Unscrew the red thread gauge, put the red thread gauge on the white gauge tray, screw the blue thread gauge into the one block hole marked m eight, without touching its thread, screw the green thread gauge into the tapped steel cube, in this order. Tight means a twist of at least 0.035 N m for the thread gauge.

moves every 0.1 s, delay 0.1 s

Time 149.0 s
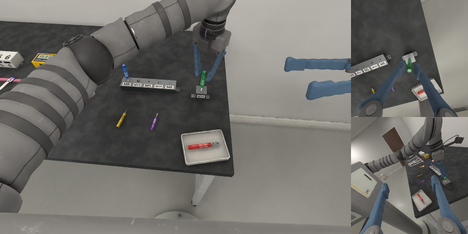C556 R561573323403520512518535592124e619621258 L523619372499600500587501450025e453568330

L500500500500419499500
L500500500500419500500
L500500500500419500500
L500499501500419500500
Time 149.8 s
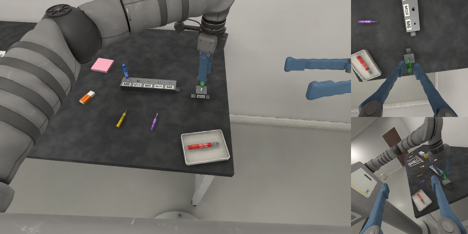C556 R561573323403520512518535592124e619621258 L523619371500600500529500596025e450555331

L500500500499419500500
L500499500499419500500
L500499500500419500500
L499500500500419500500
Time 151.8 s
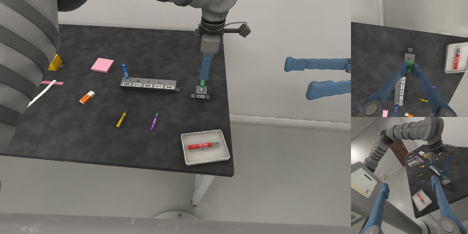C556 R561573323403520512518535592124e619621258 L523619371500600500484500401011e458528326

L500500500500573500500e488521508
L500500500499579500500e489522508
L500500500499580500500
L500500500499581500500
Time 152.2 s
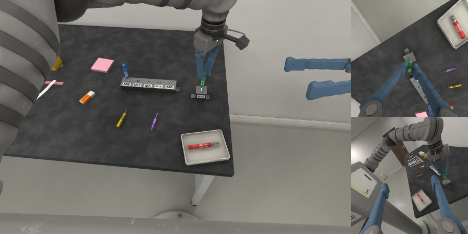C556 R561573323403520512518535592124e619621258 L523619371500600501423500436011e454534328

L500500500499581500500
L500500500499581500500
L500500500500581500500
L500500500500581499500
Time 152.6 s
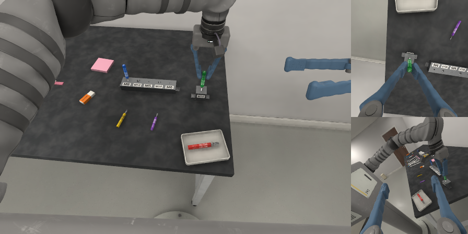C556 R561573323403520512518535592124e619621258 L523619371500600500402500520011e452542330

L500500500500581499500e496522502
L500500500499581500500
L500500500500581500500
L500500500500581500500
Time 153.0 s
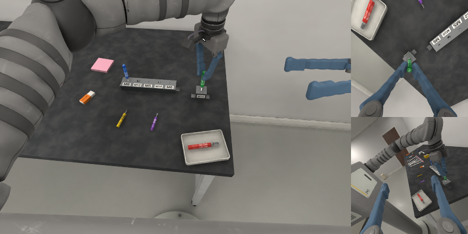C556 R561573323403520512518535592124e619621258 L523619371500600500454500589011e450550331

L500500500500581500500
L500500500500581500500
L500500500500581500500
L500500500500581500500
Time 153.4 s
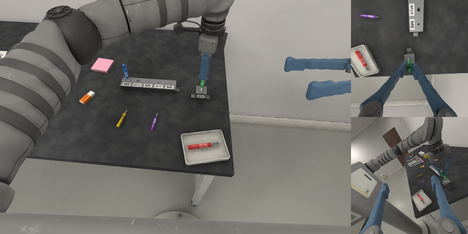C556 R561573323403520512518535592124e619621258 L523619371500600500541500591011e450557331

L500500500500581500500
L500500500500581500500
L500500500500581500500
L500500500500581500500
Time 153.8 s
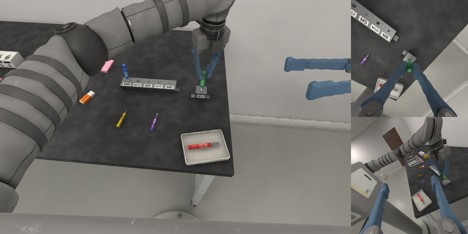C556 R561573323403520512518535592124e619621258 L523619371500600500597500525011e451564331

L500500500500581500500
L500500500500582500500
L500500500500581500500
L500500500499581500500
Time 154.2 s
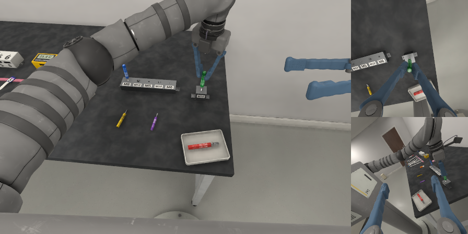C556 R561573323403520512518535592124e619621258 L523619371500600500580501440011e453570329

L500500500499581500500
L500500500500568500500
L500500500500544500500
L500500500500522500500
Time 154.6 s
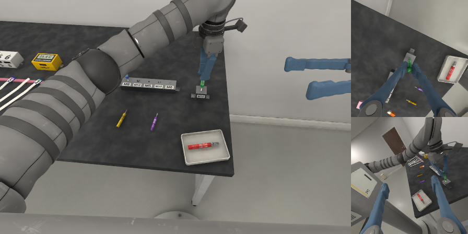C556 R561573323403520512518535592124e619621258 L523619371500600500506500400011e455576328

hold
hold
hold
hold
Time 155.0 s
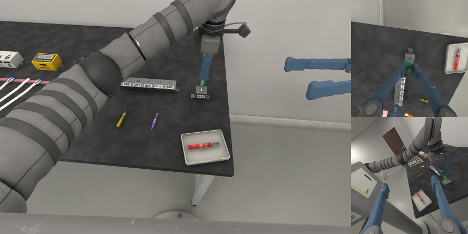C556 R561573323403520512518535592124e619621258 L523619372500600500487500401011e456577327

L500500500500500500514
hold
hold
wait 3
L500500500500486500500
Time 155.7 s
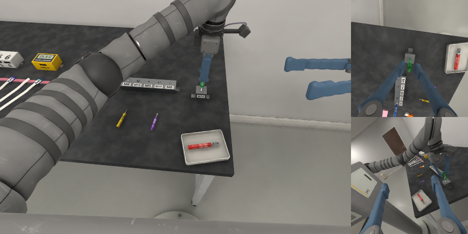C556 R561573323403520512518535592124e619621258 L523619372500600500486500401025e456577327

L500500500500463500500
L500500500500440500500
L500500500500427500500
L499500501500421500500
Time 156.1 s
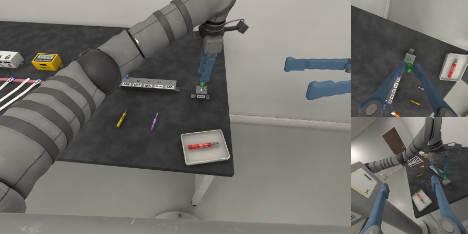C556 R561573323403520512518535592124e619621258 L523619371500600500517500402025e455575328

L500499500500420499500
L500499500500419499500
L500500500500419499500
L500500500500419500500
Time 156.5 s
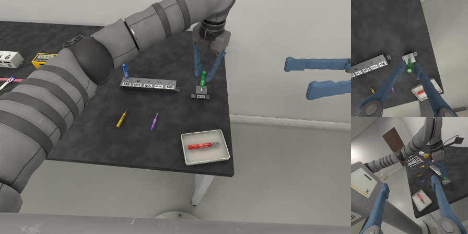C556 R561573323403520512518535592124e619621258 L523619372500600500587500450025e452568330

L500500500500419500500
L500500500500419500500
L499500501500419500500
L499500500500419500500
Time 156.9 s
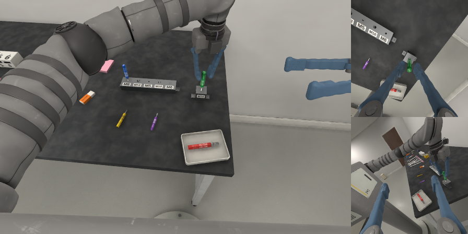C556 R561573323403520512518535592124e619621258 L523619371500600500593500537025e451562331

L499500500500418500500
L500499500500418499500
L500499500500419499500
L500500500500419499500
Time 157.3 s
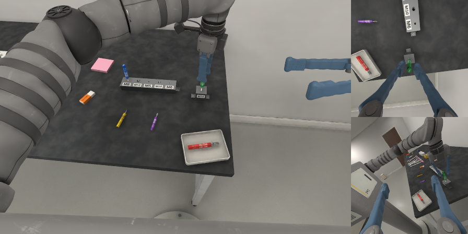C556 R561573323403520512518535592124e619621258 L523619372500600500529500596025e450555331

L500500500499419500500
L500500500499419500500
L500500500500419500500
L500500500500419500500
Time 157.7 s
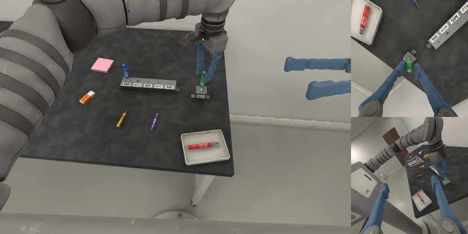C556 R561573323403520512518535592124e619621258 L523619371500600500443500582025e450548331

L500499500500419500500
L500499500500419500500
L500499500500419500500
L500500500500419500500e509474494
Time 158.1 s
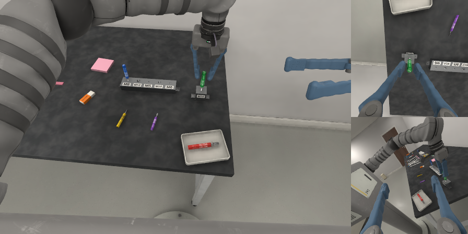C556 R561573323403520512518535592124e619621258 L523619371500600500400500507025e452541330

L500500501500419500500e510473493
L499500501500418500500
L500499501500418500500
L499499501500432500475
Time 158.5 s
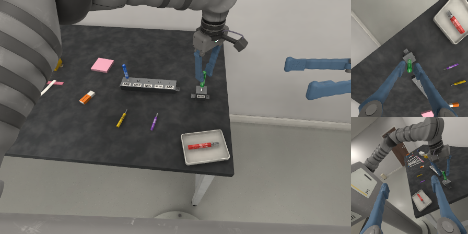C556 R561573323403520512518535592124e619621258 L523619371500600500432500427025e455533328

L500499500501456500500
L500500500
hold
hold
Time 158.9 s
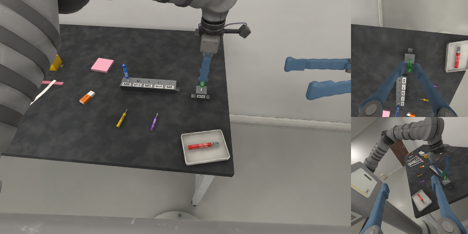C556 R561573323403520512518535592124e619621258 L523619372500600500485500401016e458529326

hold
L500500500500514500500
L500500500500537500500
L500500500500559500500e490516507
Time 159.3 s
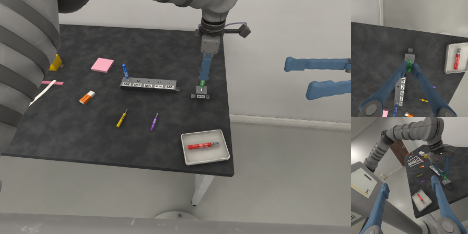C556 R561573323403520512518535592124e619621258 L523619372500600500484500401011e458529326

L500500500499573500500e488520507
L500500500499579500500e489522507
L500500500499580500500
L500500500499581500500
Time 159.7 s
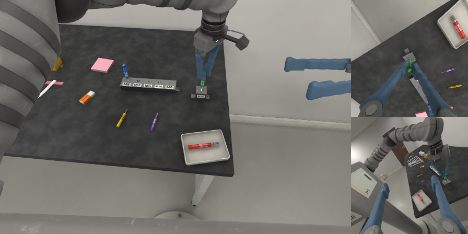C556 R561573323403520512518535592124e619621258 L523619371500600500423500436011e454534328

L500500500500581500500
L500500500500581499500
L500500500500581499500
L500500500499581500500
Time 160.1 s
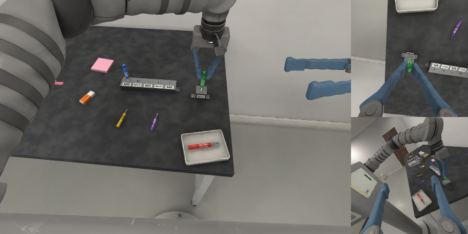C556 R561573323403520512518535592124e619621258 L523619371500600500402500520011e451542330

L500500500499581500500e498522502
L500500500500581500500
L500500500500581500500
L500500500500581500500
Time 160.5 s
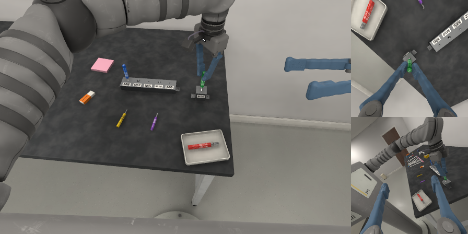C556 R561573323403520512518535592124e619621258 L523619371500600500454500589011e450550331

L500500500500581500500
L500500500500581500500
L500500500500581500500
L500500500500581500500
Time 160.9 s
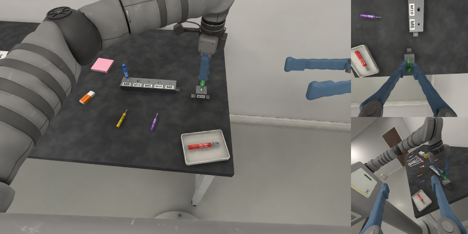C556 R561573323403520512518535592124e619621258 L523619371500600500541500591011e450557331

L500500500500581500500
L500500500500581500500
L500500500500581500500
L500500500500581500500
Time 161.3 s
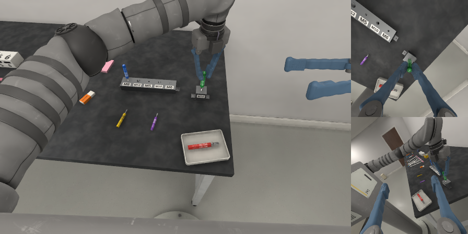C556 R561573323403520512518535592124e619621258 L523619372500600500597500525011e451564331

L500500500500582500500
L500500500500582500500
L500500500499581500500
L500500500499581500500
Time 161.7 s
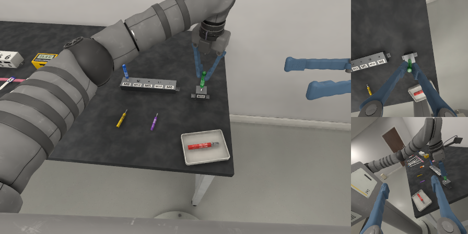C556 R561573323403520512518535592124e619621258 L523619372500600501580501440011e453571329

L500500500500581500500
L500500500500568500500
L500500500500544500500
hold
